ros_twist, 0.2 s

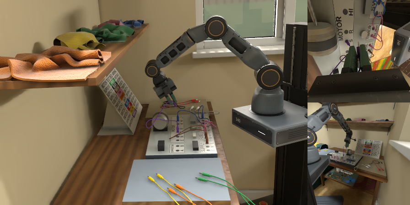R 424 -236 178, -44 12 -89, -88 13 45, 10. Base. Camera 1025 1191 676, -32 -90 -31, -93 35 -6

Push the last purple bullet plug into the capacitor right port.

twist: {linear: {x: 0.066, y: 0.135, z: -0.006}, angular: {x: 0.52, y: -0.20, z: 0.45}}
gripper: {position: 0.000}
cmd_vel: {linear: {x: 0.000, y: 0.000}, angular: {z: 0.00}}
